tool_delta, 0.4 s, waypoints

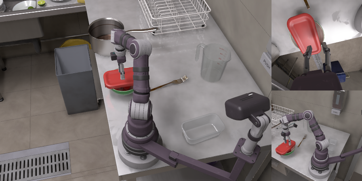R -65 875 878, 0 100 0, 21 0 -98, 33. Camera 1022, -1 75 67, 100 1 0

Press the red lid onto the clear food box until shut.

R504501508500500500500
